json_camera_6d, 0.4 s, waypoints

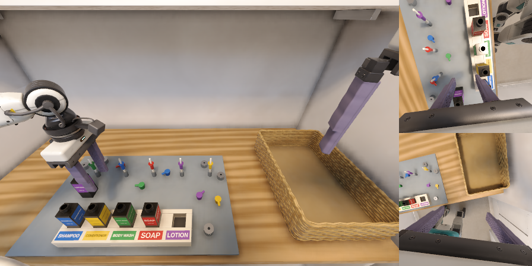R 277 33 237, 0 80 61, 94 21 -27, 128. L -311 136 470, 0 80 60, 1 60 -80, 60. Base. Head 20 37. Camera 562, 0 -80 -60
{"right": {"position": [0.277, 0.033, 0.237], "rotation": [0.342, -0.569, 0.748, 0.940, 0.209, -0.271], "gripper": 0.128}, "left": {"position": [-0.311, 0.136, 0.470], "rotation": [1.000, -0.003, 0.005, 0.006, 0.601, -0.799], "gripper": 0.060}, "base": [0.000, 0.000, 0.000], "head": [0.348, 0.649]}

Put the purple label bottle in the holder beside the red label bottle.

{"right": {"position": [0.277, 0.033, 0.237], "rotation": [0.342, -0.569, 0.748, 0.940, 0.208, -0.272], "gripper": 0.128}, "left": {"position": [-0.425, 0.125, 0.522], "rotation": [1.000, 0.002, 0.008, 0.005, 0.604, -0.797], "gripper": 0.060}, "base": [0.000, 0.000, 0.000], "head": [0.348, 0.649]}
